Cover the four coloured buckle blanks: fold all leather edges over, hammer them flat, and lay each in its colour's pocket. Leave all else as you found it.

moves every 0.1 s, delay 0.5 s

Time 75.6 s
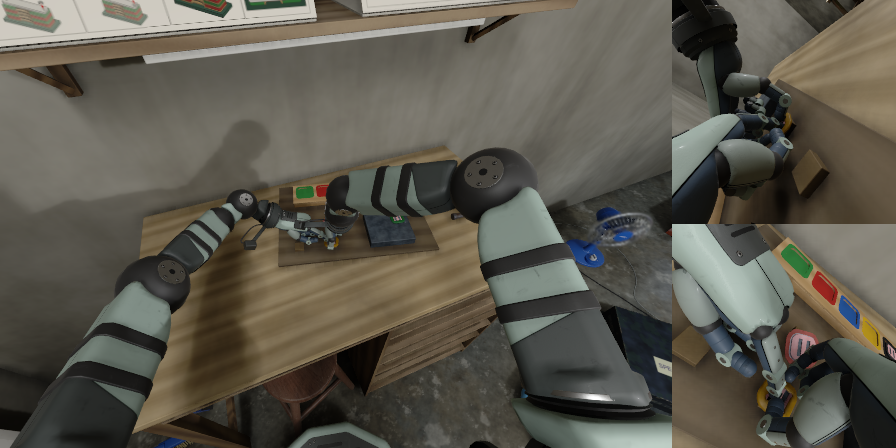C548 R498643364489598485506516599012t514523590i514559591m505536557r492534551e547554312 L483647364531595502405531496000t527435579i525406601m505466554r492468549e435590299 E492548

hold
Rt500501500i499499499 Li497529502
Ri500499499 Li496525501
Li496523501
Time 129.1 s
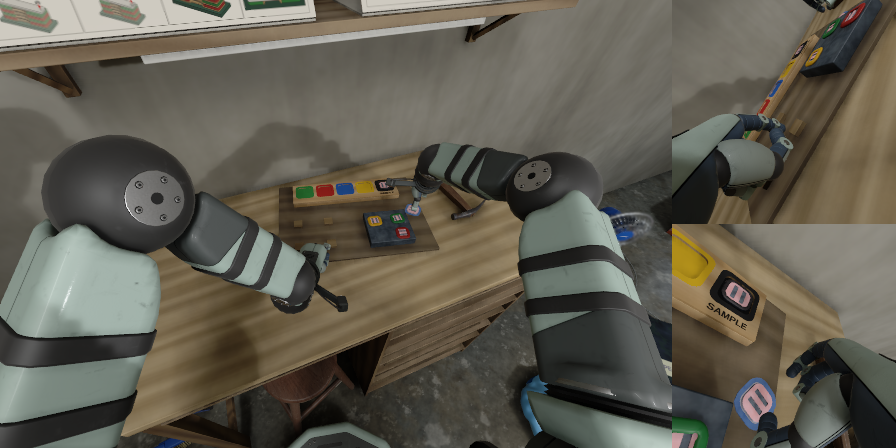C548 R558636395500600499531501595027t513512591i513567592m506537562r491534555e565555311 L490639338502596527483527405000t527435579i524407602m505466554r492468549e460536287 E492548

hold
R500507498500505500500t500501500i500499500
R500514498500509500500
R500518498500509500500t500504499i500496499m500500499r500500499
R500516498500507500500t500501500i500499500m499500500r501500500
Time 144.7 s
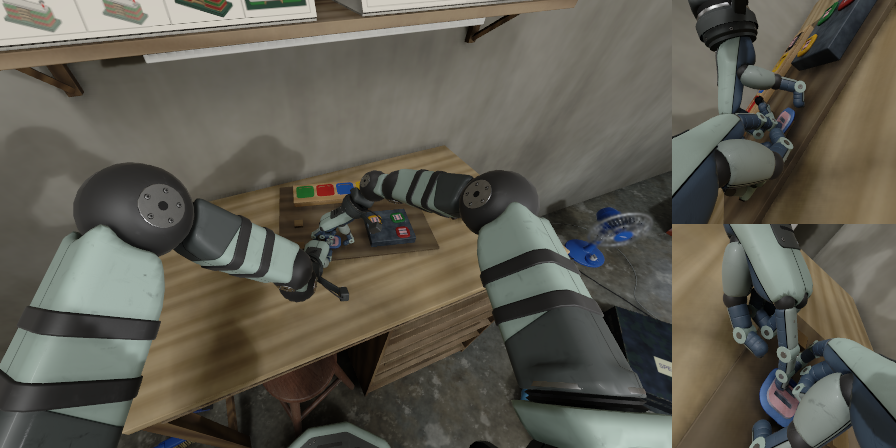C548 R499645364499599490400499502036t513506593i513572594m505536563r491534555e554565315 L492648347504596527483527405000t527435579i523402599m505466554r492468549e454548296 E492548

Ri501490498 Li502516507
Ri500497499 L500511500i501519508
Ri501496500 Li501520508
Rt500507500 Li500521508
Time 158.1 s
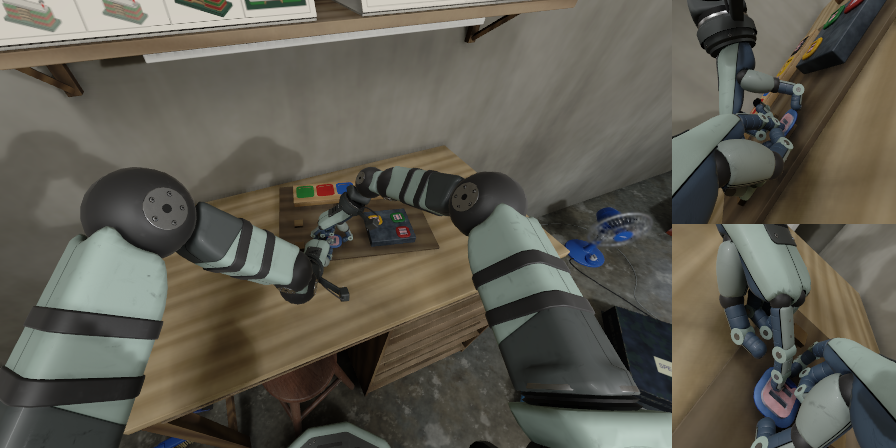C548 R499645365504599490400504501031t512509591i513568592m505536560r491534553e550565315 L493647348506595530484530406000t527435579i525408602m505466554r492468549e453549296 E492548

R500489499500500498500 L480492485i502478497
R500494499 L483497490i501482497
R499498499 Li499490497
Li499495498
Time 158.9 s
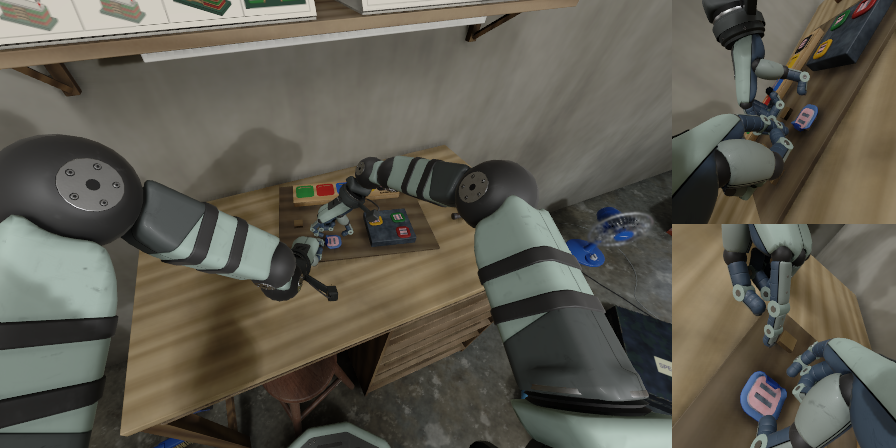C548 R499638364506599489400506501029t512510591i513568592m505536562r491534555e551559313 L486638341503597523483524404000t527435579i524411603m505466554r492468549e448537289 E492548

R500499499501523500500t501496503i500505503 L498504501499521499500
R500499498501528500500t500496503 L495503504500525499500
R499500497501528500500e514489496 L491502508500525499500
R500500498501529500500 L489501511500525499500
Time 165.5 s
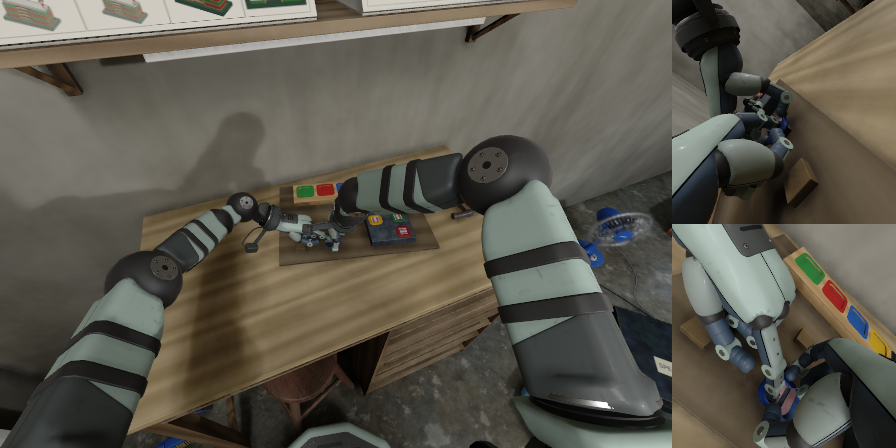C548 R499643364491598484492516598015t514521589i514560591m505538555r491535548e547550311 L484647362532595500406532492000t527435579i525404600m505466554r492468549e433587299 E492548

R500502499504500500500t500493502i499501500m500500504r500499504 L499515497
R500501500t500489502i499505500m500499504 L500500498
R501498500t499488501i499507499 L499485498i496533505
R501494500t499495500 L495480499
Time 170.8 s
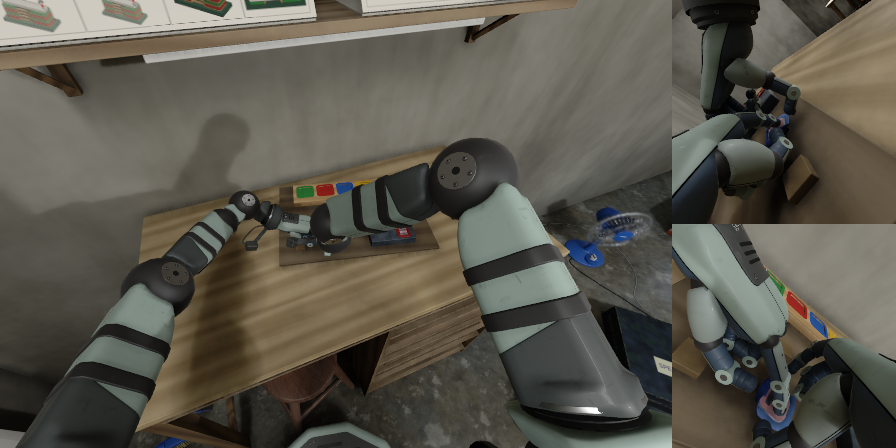C548 R496641364492599513513488598036t513506594i513573594m505536563r492534555e538549309 L484648363531595498405531496000t527434579i525400598m505466554r492468549e436591299 E492548

R501503504
R500501504
R500500504
R500500504
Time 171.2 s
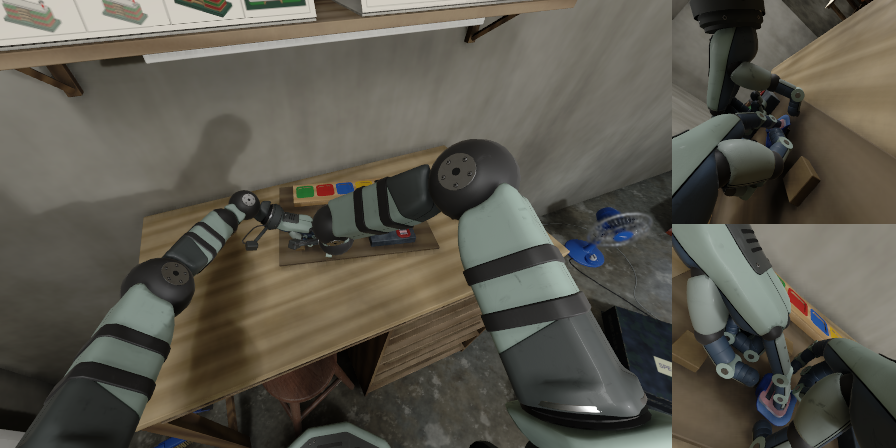C548 R497643364492599513513488598036t513506594i513573594m505536563r492534555e538550310 L484648363531595498405531496000t527434579i525402599m505466554r492468549e436591299 E492548

R501499504
R501498503
R501498503
R501498503
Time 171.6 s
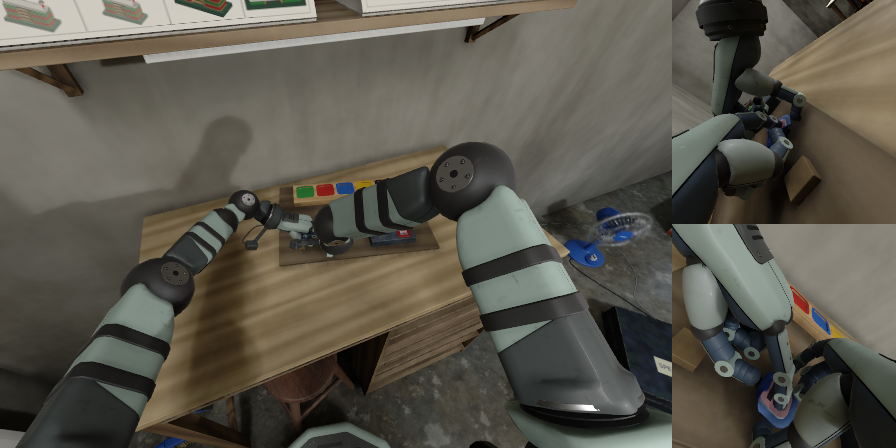C548 R498643365492599513513488598036t513506594i513573594m505536563r492534555e538551310 L484648363532595498405531496000t527434579i525403600m505466554r492468549e436591299 E492548

R501498503
R501499503
Li496533506
hold
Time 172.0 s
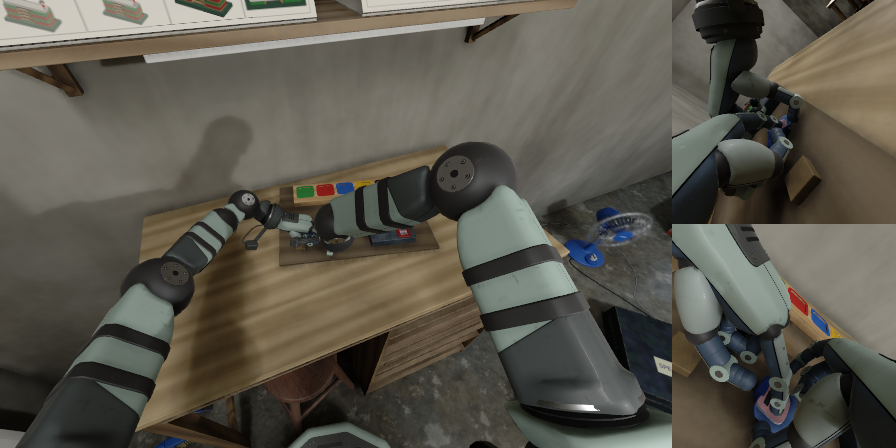C548 R498643366492599513513488598037t513505594i513573594m505536563r492534555e539551310 L484648363532595498405531496000t527434579i525404600m505466554r492468549e436591299 E492548

Rt500502500
hold
hold
hold
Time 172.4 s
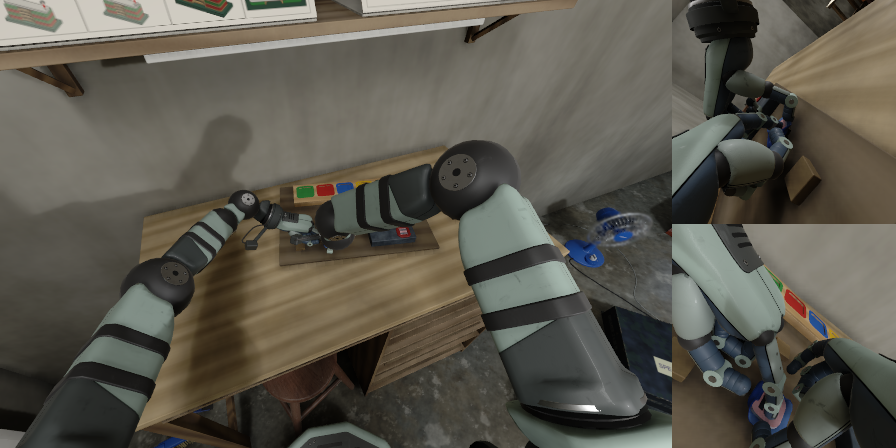C548 R498642367492599513513488598037t513505594i513573594m505536563r492534555e539550310 L484648363532595498405532496000t527434579i525404600m505466554r492468549e436591299 E492548

hold
hold
hold
Rt499502499
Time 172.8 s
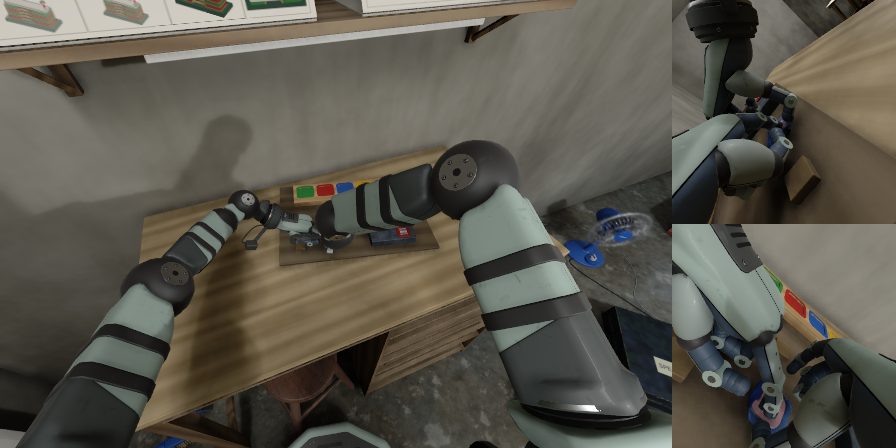C548 R498642367492599513513488598036t513506594i513573594m505536563r492534555e539551310 L484648363532595498405532496000t527434579i524404600m505466554r492468549e436591299 E492548

hold
hold
hold
Rt499502500
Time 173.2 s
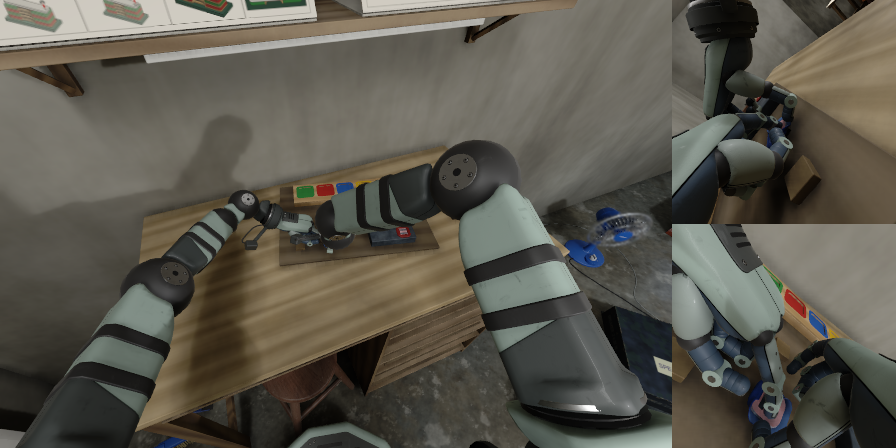C548 R498642367492599513513488598036t513506594i513573594m505536563r492534555e539551310 L484648363532595498405532496000t527434579i524404600m505466554r492468549e436591299 E492548

hold
hold
R500500500
R500499498 Li498533506
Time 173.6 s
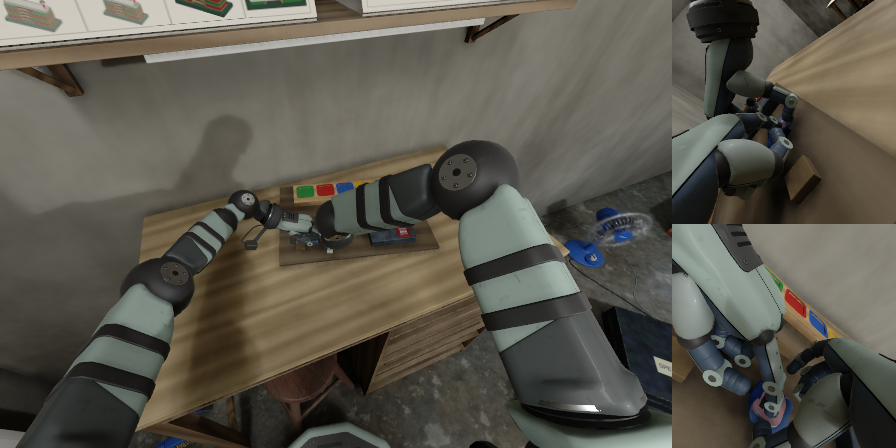C548 R498642367492599513513488598036t513506593i513573594m505536563r492534555e539551310 L484648363532595498405532496000t527434579i524404600m505466554r492468549e436591299 E492548

R500496497 L500513494
R500493497t500501499i500498498 L501510491
R500494497498500499500t501503497i500495497 L500507492
R499496497496500498500i500495497 L499504493i498531505
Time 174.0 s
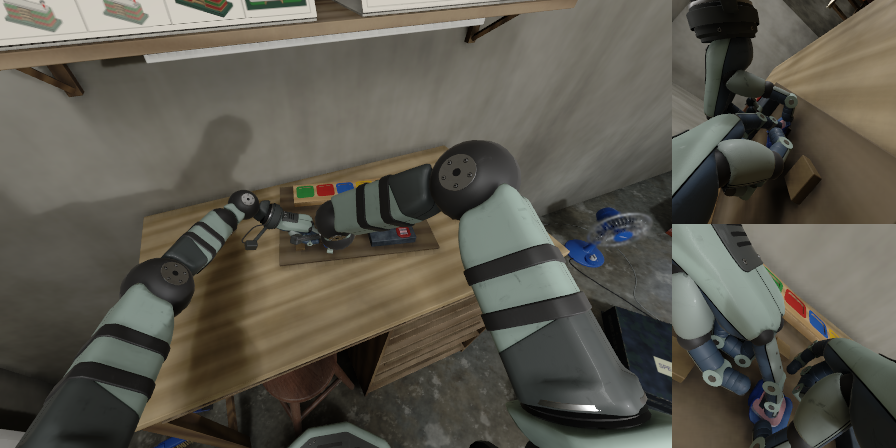C548 R498642367492599513514488598035t513507594i513573594m505536563r492534555e539550310 L484648363532595498405532496000t527434579i524404600m505466554r492468549e436591299 E492548

R499497497495500497500t500501499i500499500 L498502495
R499497498495500497500t500504499i500497499m500500498r500500499 L498499496
R499497498495500497500t500501500i500499500m500500499r500500501 L497494497i498525502
R499497498495500497500t500504499i500496499r500500499 L491489498i499520501
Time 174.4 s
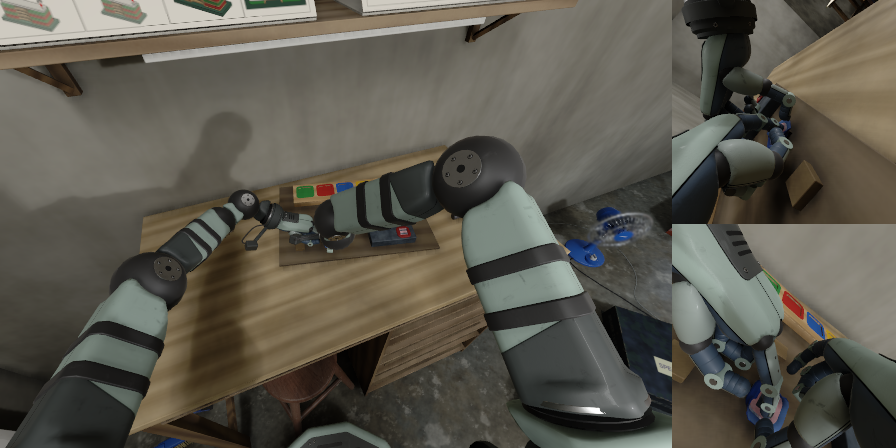C548 R498640365492599512513489598032t513509593i513570593m505536563r492534555e539548309 L484647361531595498405531496000t527434579i523409602m505466554r492468549e434586299 E492548

R499496497495501497500t500500499i500499500m500500501r500500501 L474485500i500504500
R500496497495501497500t500500499 L459484501i501488498
Rt500499500i500501500 L468490499i501483498
L487496498i501485498
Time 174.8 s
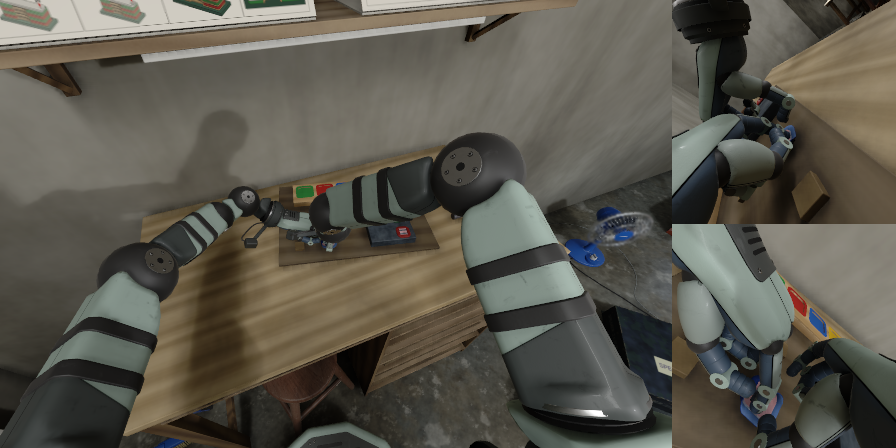C548 R497639364496600505513495599027t513512591i513567591m505536562r492534555e538547307 L484644360528596497404528496000t527435580i523427606m505466554r492468549e433581299 E492548

L500499498i501490498
R502500499 Li501492497
Li500494498
hold
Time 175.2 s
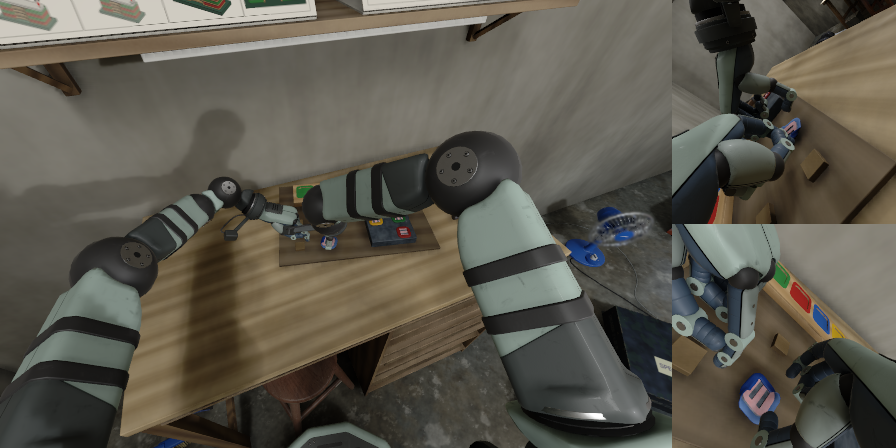C548 R498637363500600499514501599026t513513590i513566591m505536562r492534556e537546307 L472639361526596497404526496000t527435580i523422605m505466554r492468549e427579297 E492548

L501499497
hold
hold
hold
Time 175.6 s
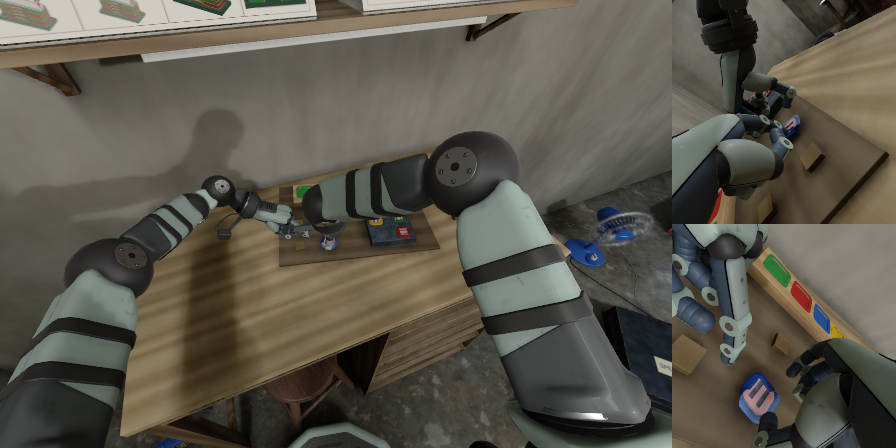C548 R497637363500600499514501599027t513512590i513566591m505536562r492534556e536546306 L471639361526596497404526496000t527435579i524410603m505466554r492468549e427579297 E492548

R499507499500505500500t500502500i500498500 L492499496
R498515499500510500500m500500499r500500499 L483500494
R497516499t500501500i500499500m499500500r500500499 L479500493
R499511500500503500500i500499500m499500500 L482500494
Rt500503500i500496499m500500499 L490499495
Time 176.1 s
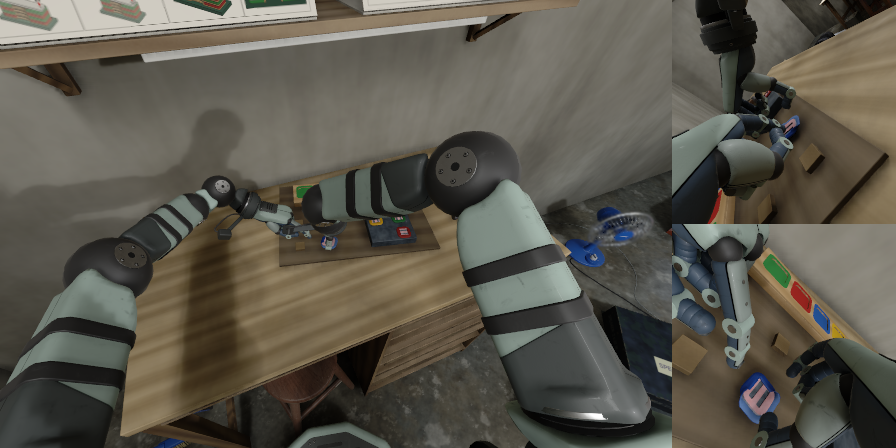C548 R498637363500600499514501599027t513512590i513566591m505536562r492534556e536546306 L471639361526596497404526496000t527435579i524408602m505466554r492468549e427578297 E492548

R502501499t501500500i500499500m501500500r500500501
Rt500502500i500497500r500501500
Rt501500500i500502500m500500501r500500501
Ri500499500
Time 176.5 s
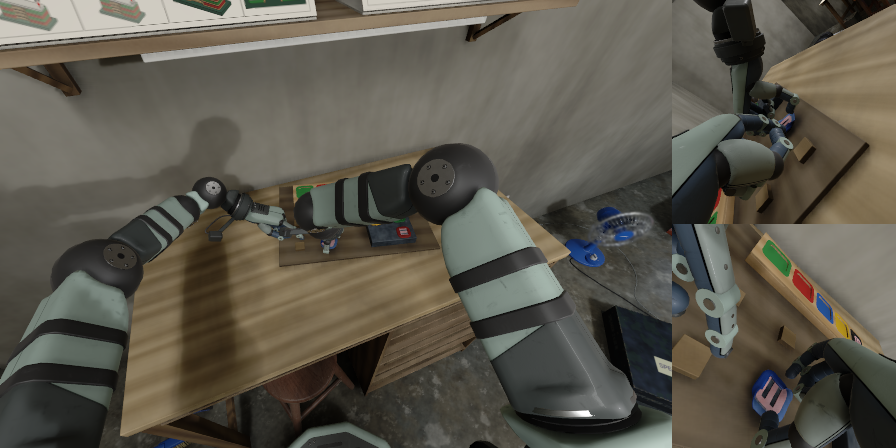C548 R497643363500600498523502597024t513514590i513565591m505536562r492534555e532552307 L465639359526596497404526496000t527435579i524408602m505466554r492468549e423578295 E492548

Rt501503500i501496500
Rt501507500i501492500
Rt501510500i501490500
Rt500509500i500496500
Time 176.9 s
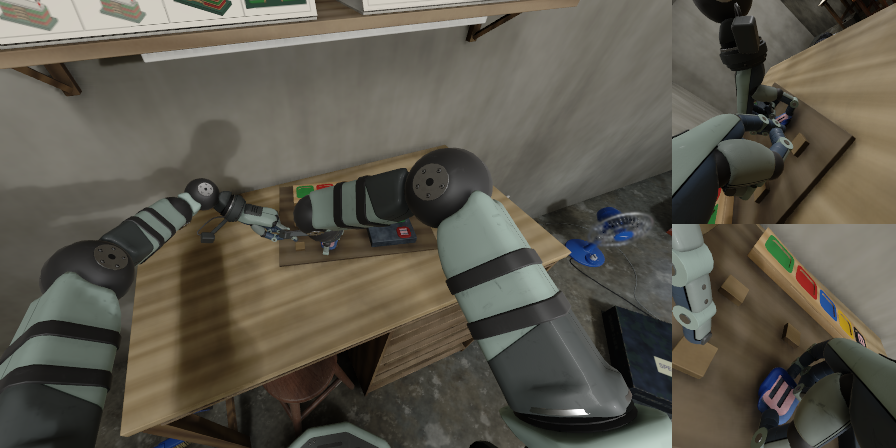C548 R497644363500600498523502597022t513515590i514562591m506536562r492534555e532552307 L463639359526596497404526496000t527435579i524408602m505466554r492468549e422578295 E492548

Rt499498500i500501500
Rt499498499i500499499m500500499r500500499
Rt500499499i501497499m500500497r500500497
Rt500502499i500495499
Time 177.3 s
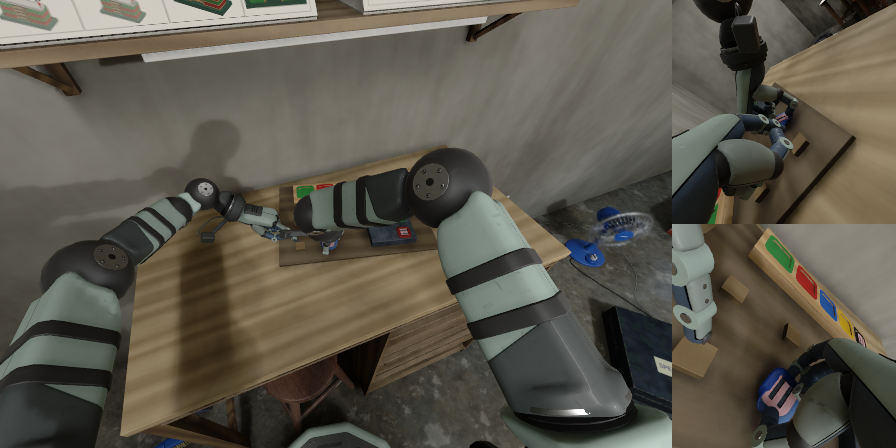C548 R497644363500600498523502597016t514518590i514558591m505536562r492534556e532552307 L463639359526596497404526496000t527435579i524408602m505466554r492468549e422578295 E492548

Rt500503500m500500497 L501499498
Rt500504499i500496499m500500497r500500498
Rr500500498
Rt500503499i500497499
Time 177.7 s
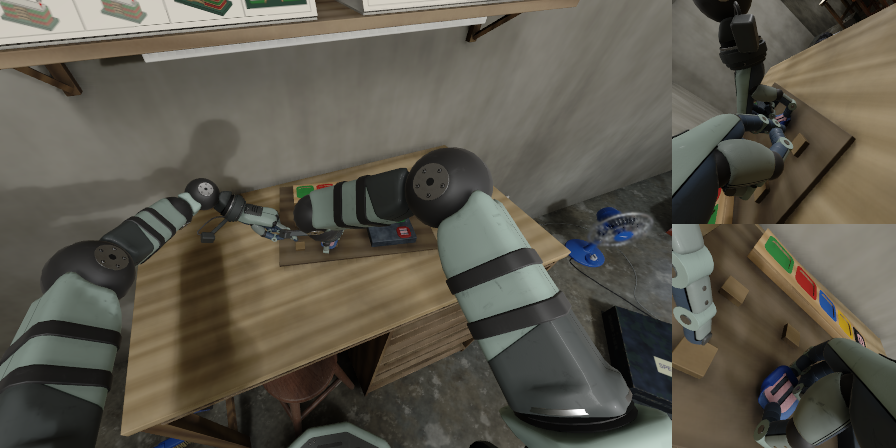C548 R497644363500600498523502597014t514519590i514556591m505536562r492534555e532552308 L463639359526596497404526496000t527435579i524408602m505466554r492468549e422578295 E492548

Rm500500499r500501498
Rt500503499
hold
hold
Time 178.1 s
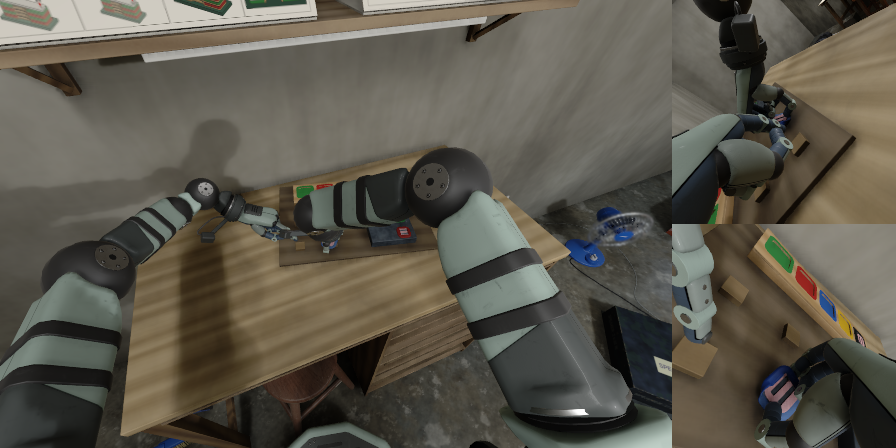C548 R497643363500600498523502597010t514522590i515552591m505537558r492534552e532552308 L463639359526596497404526496000t527435579i524408602m505466554r492468549e422578296 E492548

hold
hold
hold
R503500500t500502499
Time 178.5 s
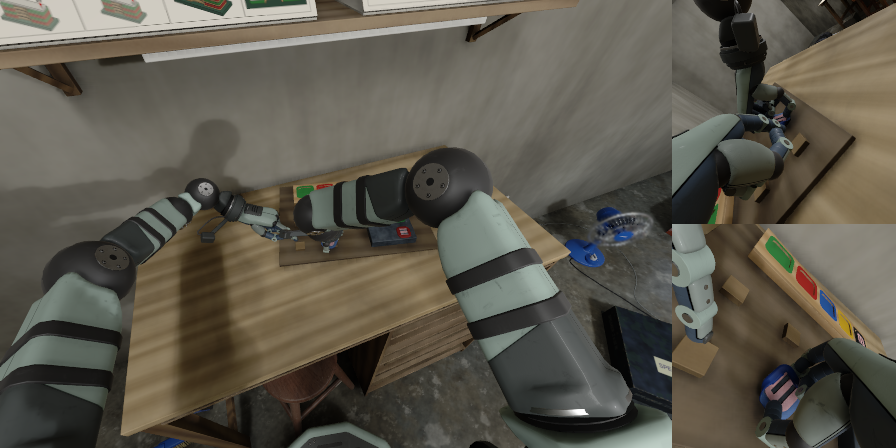C548 R497643363500600498523502597009t514523590i515552591m505537557r492535550e532552308 L463639359526596497404526496000t527435579i524408602m505466554r492468549e422578296 E492548

R504500500i500498499m500500501r500500501
R506500500t500501500i500501500m500501503r500499504
R507500500i500502500m500500504r500499505
R508501500i500502500m500501504
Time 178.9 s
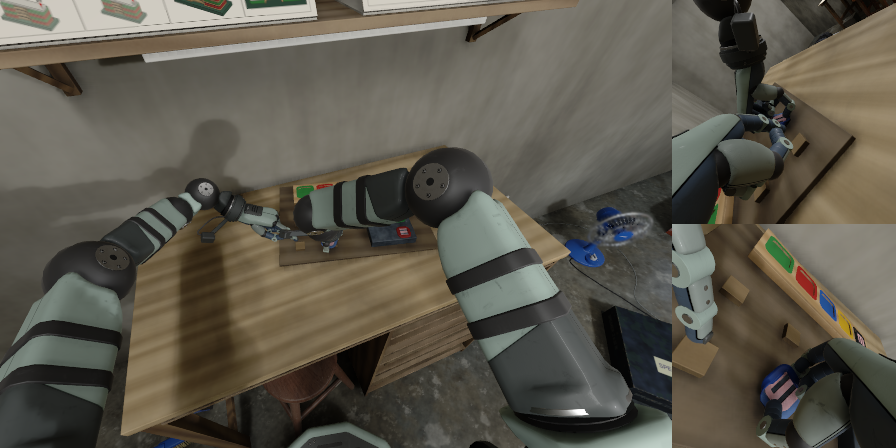C548 R497643363500600498523502597009t514523590i515552591m505537556r492535550e532552308 L463639359526596497404526496000t527435579i524408602m505466554r492468549e422578296 E492548

R506501499i500501500m500500503
Ri500501500m500500503r500500501
Rt498498500i499502500m500500503
Rt498497501i499504500m500500503
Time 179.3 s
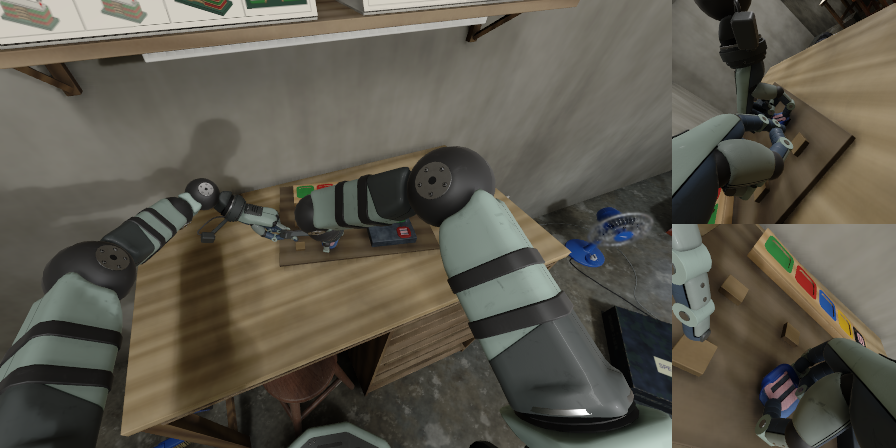C548 R498643363500600498523502597009t515523591i515553591m505537558r492534552e534551308 L463639359526596497404526496000t527435579i524408602m505466554r492468549e422578296 E492548

Rt498496501i499504500
Rt499497500
R501500499t499497500m500500499
Rt500496500i500502500
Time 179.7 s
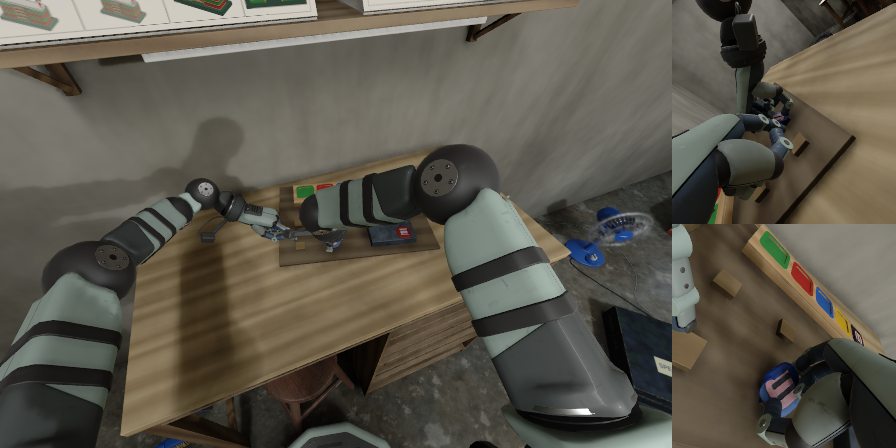C548 R499643363500600498523502597010t515523590i515556592m505537562r492534555e534551308 L463639359526596497404526496000t527435579i524408602m505466554r492468549e422578295 E492548

hold
R501498499t501497500i500504500
hold
R501498499
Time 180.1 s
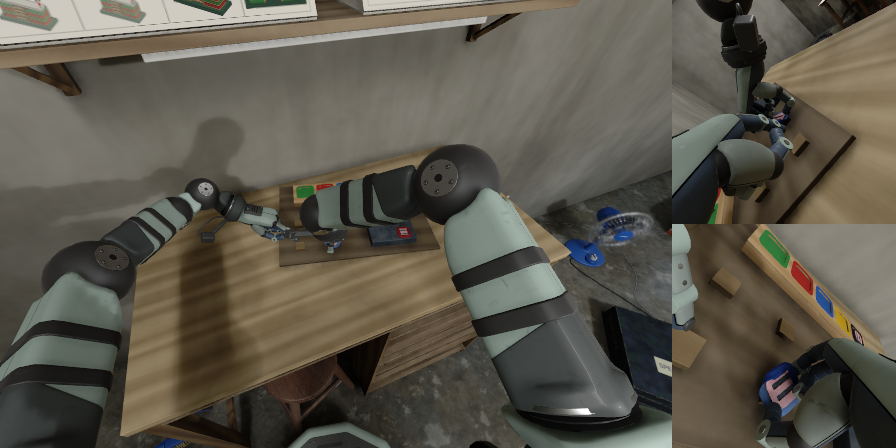C548 R499644363500600498523502597016t513520590i514559592m505537564r492534555e534551308 L463639359526596497404526496000t527435579i524408602m505466554r492468549e422578295 E492548

Rt500499500
Rt499497500i499503500
R500498499t500498500i500501500
R500497499t499496500i499504500
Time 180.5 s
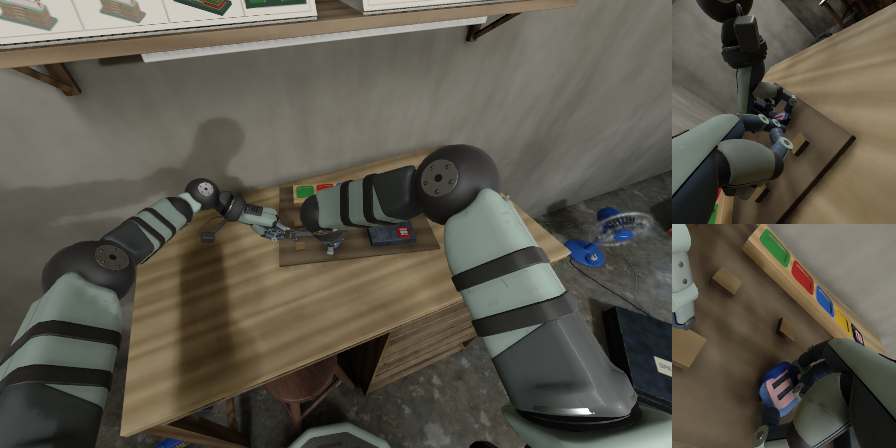C548 R500643363500600498523502597021t513516591i514562592m505537563r492534555e534551308 L463639359526596497404526496000t527435579i524408602m505466554r492468549e422578295 E492548

R501497499t500498500i500501500
R501497499t499496501i499504500
R501496499t501494503i500506503
R501496499
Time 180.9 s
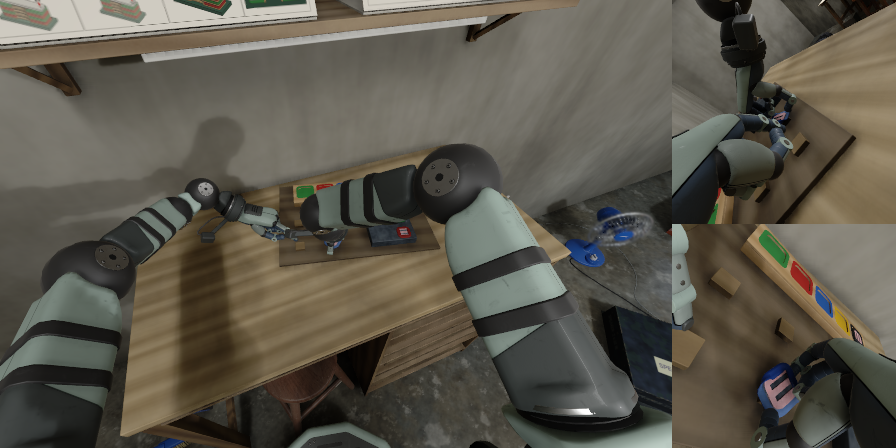C548 R500643363500600498523502597024t513514591i513565592m505537563r492534555e534551308 L463639359526596497404526496000t527435579i524408602m505466554r492468549e422578295 E492548

R501496499t500497502i500503502
hold
hold
hold
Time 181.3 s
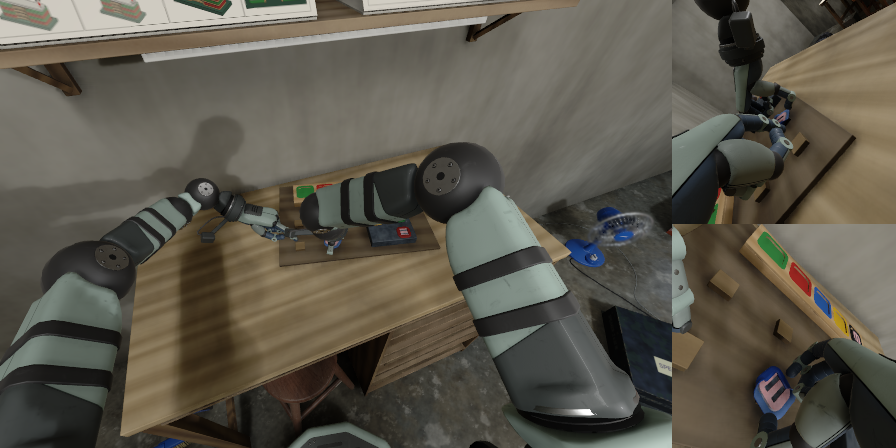C548 R499642363500600498523502597029t513510591i513568592m505537563r492534555e535550307 L463639359526596497404526496000t527435579i524408602m505466554r492468549e422578295 E492548

R500500499502507499500t500503498i500497497
R498501499505514498500t500502500i500498500m500500499
R497502499505516498500t500503500i500496499m500500498r500500498
R498504499504514498500t500503498i500498499m500499500r500500501
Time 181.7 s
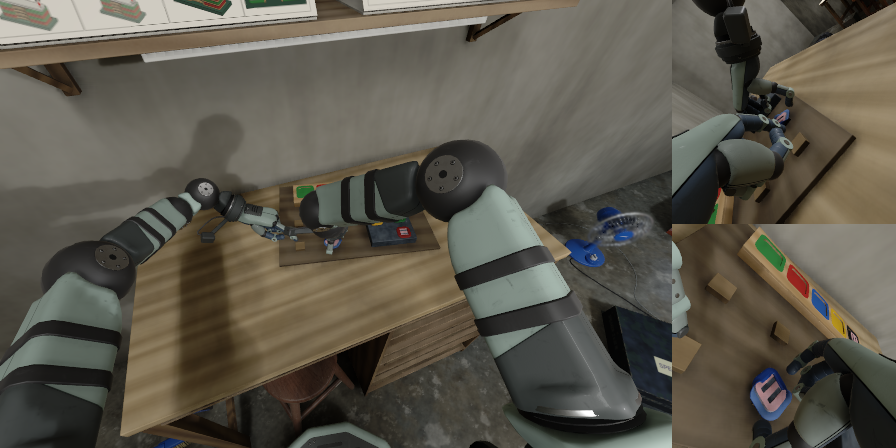C548 R499641363500600498523502597036t513506594i513572595m505537563r492534555e535549307 L463639359526596497404526496000t527435579i524408602m505466554r492468549e422578295 E492548

R500506499503508499500t500502499i500499499m500499500r500500499
R501507499501503500500i500499499m500500498r500500499
Rt500500499i500500499m500501500r500500501
Rt500501500i500499500r500500501
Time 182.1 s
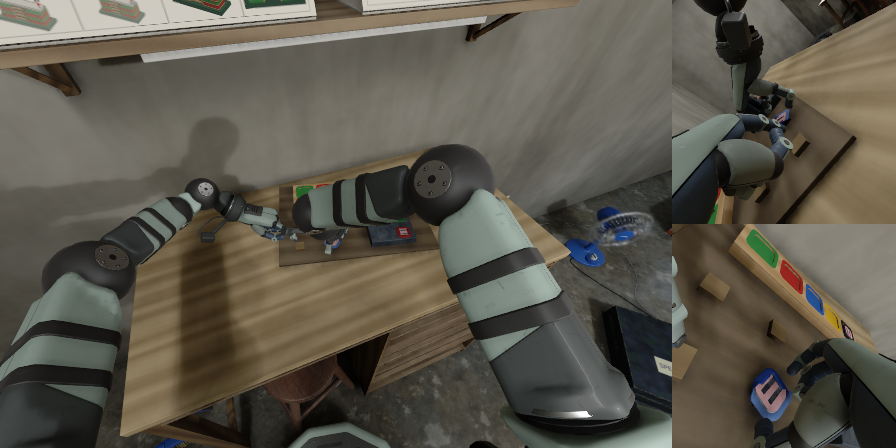C548 R499642363502600503538497592032t513508593i513570594m505537562r492534555e528552306 L463639359526596497404526496000t527435579i524408602m505466554r492468549e422578295 E492548

Rt500499499i500500499m500500502
Rt500502499i500497500
Rt501506499i501493500
Rt501509499i501490500
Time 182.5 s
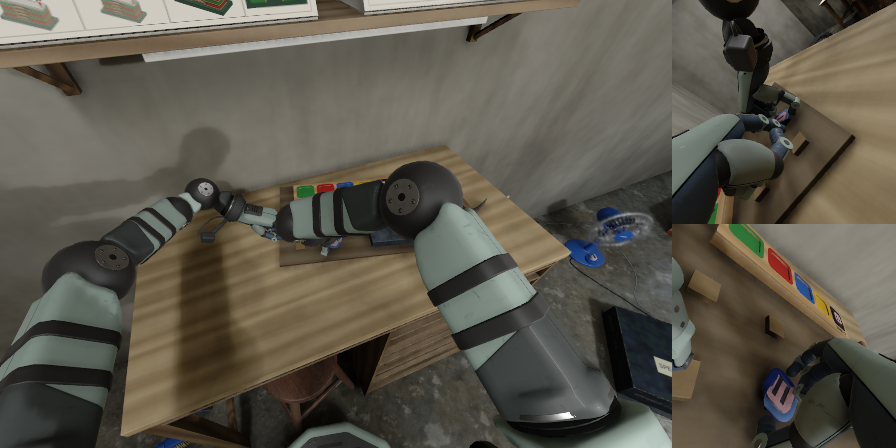C548 R499644363503600505545495589029t513510592i513568592m505536561r492534554e525556306 L463639359526596497404526496000t527435579i524408602m505466554r492468549e422578295 E492548

Rt501511500i501489500
Rt500504500i500499499
Rt500499499i501498498m500500498r500500498
R501501499t500499499m500500497
Rr500500497
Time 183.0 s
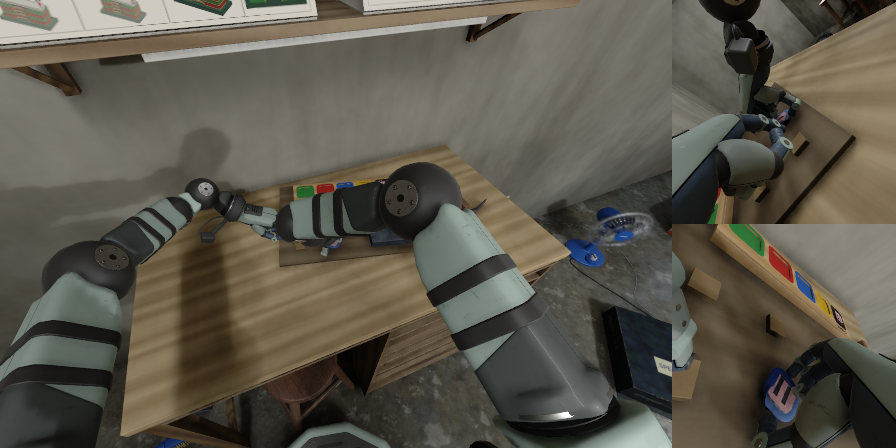C548 R499644363503600505545495589024t513514591i513563592m505537563r492534555e525556306 L463639359526596497404526496000t527435579i524408602m505466554r492468549e422578295 E492548

Rt500501500m500500497
hold
Rt500502500m500500498r500501498
R501500499500496500500e504503503
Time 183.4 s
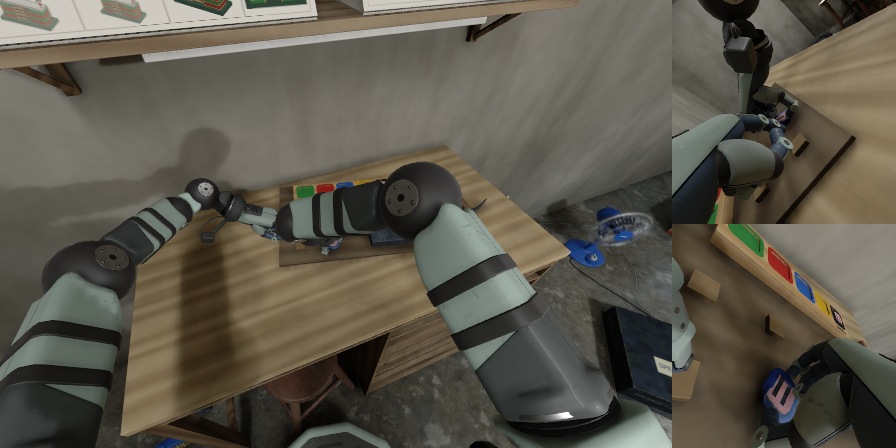C548 R499644363503600505545495589021t513515590i514562591m505537562r492534555e525556306 L463639359526596497404526496000t527435579i524408602m505466554r492468549e422578295 E492548

R501499499500490500500
R502499498500485500500
R503499498500482500500
R503499498500480501500
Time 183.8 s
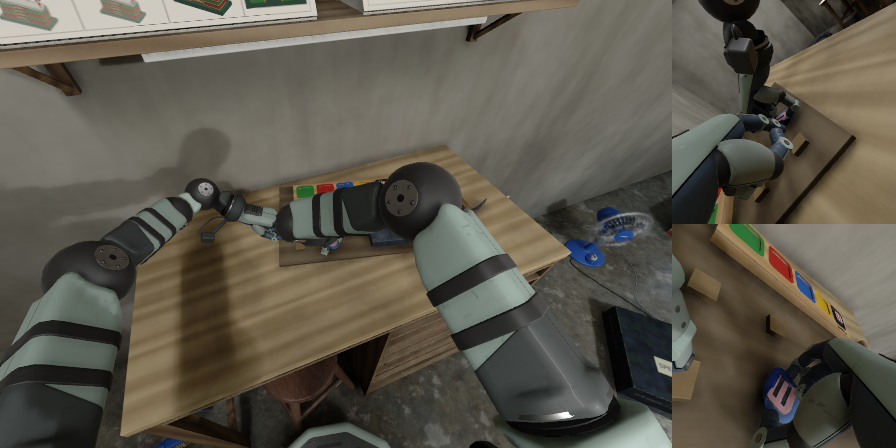C548 R498644363503600505545495589021t513515590i514561591m505537558r492534552e525556306 L463639359526596497404526496000t527435579i524408602m505466554r492468549e422578295 E492548

R502499498500478501500t500501500i500496500
R502499498500477501500
R502499498500476500500
R501500499500476500500
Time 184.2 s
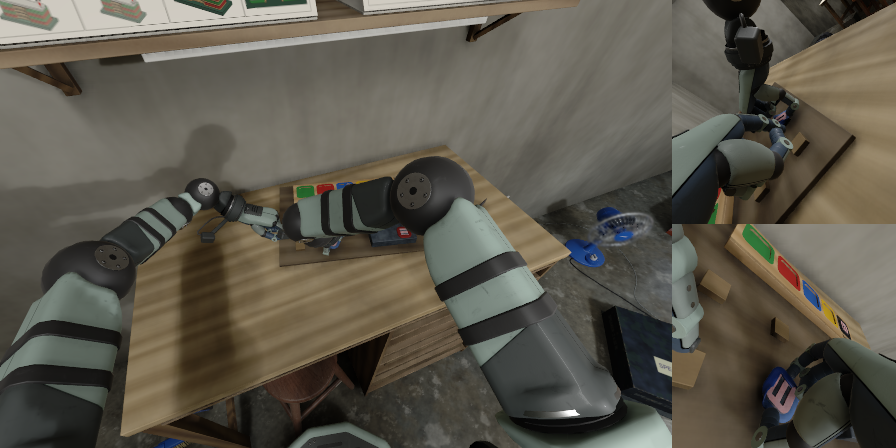C548 R499644363502600505530495595020t513516590i514561591m505537558r492535551e531552307 L463639359526596497404526496000t527435579i524408602m505466554r492468549e422578295 E492548

R501500499500475501500
R501500500500475501500
R502500500500474501500
R501500500500474501500
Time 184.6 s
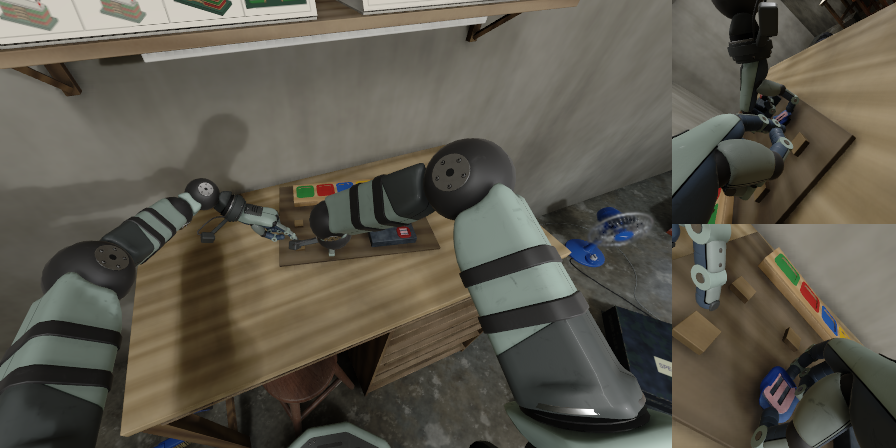C548 R499643362500600505498495600020t514516591i514560591m505537558r492535551e541548308 L463639359526596497404526496000t527435579i524408602m505466554r492468549e422578295 E492548

R501500501499474501500
R501500500499473500500
R501500501500473500500
R501501500500474501500
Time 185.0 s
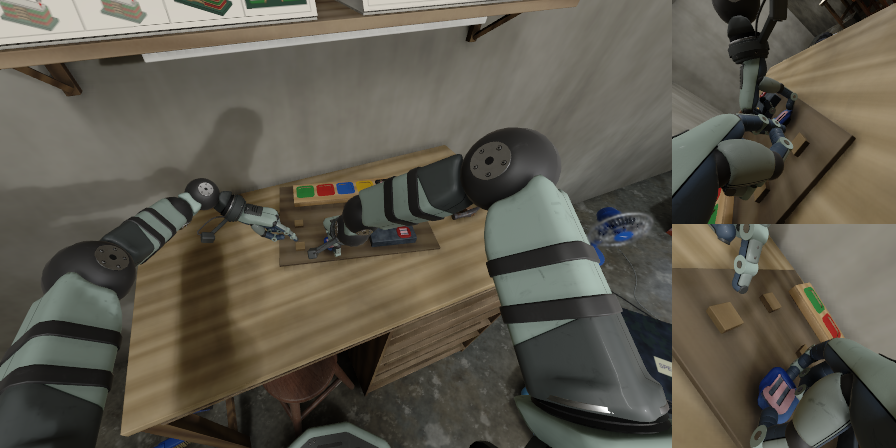C548 R499644362498600505463495593020t515516591i514560591m505537558r492535551e550546309 L463639359526596497404526496000t527435579i524408602m505466554r492468549e422578296 E492548

R500501499500475501500
R501500500500476500500t499502500i500497500
R501500500499477500500
R500501500499478500500
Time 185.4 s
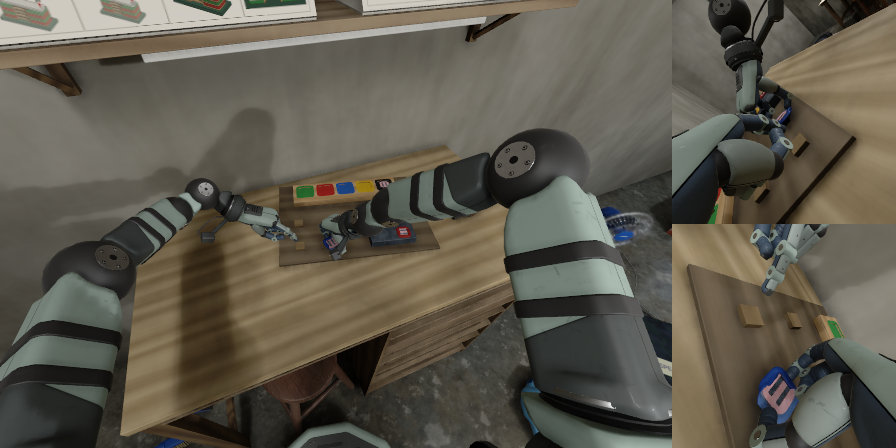C548 R499643362497600504430495571020t515516591i514560591m505537558r492535551e556548309 L463639359526596497404526496000t527435579i524408602m505466554r492468549e422578296 E492548

R500501500500480500500
R500501500500481501500
R500501500500482501500
R500501499500487500500
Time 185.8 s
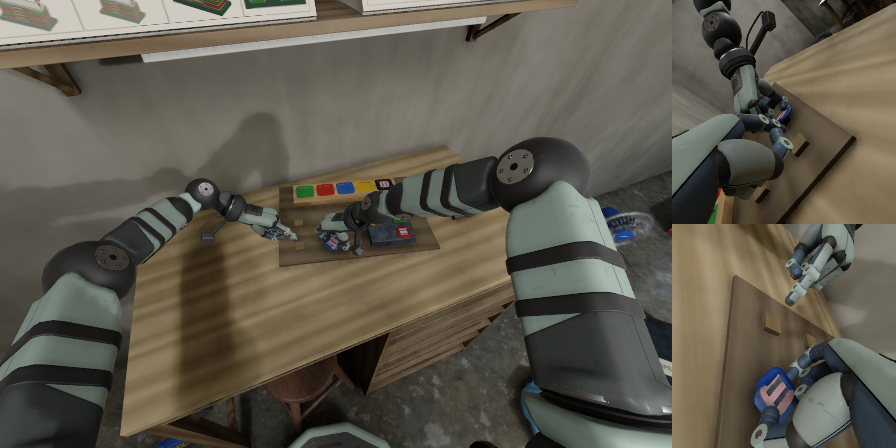C548 R499643363496600503409495542018t514517590i514558591m505537558r492535551e557552310 L463639359526596497404526496000t527435579i524408602m505466554r492468549e422578295 E492548

hold
hold
R500501499499500500500
hold
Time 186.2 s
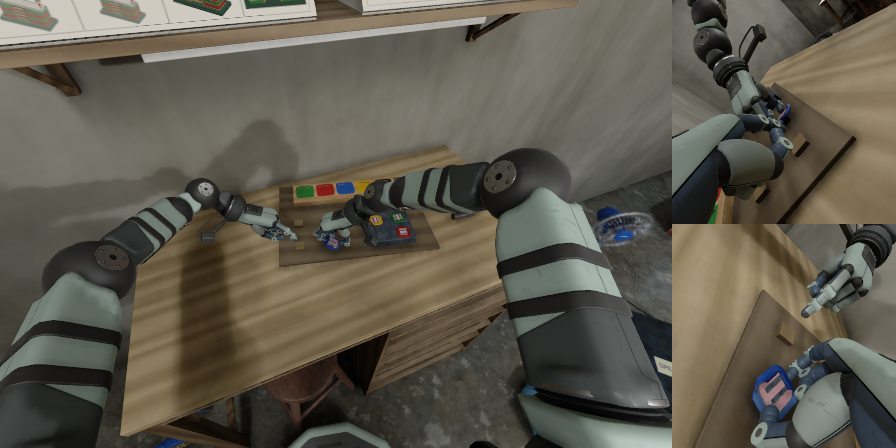C548 R499643363495600501401494511017t515518591i514558592m505537558r492535551e556557312 L463639359526596497404526496000t527435579i524408602m505466554r492468549e422578295 E492548

hold
hold
R499501501500495500500
R499501502500489500500
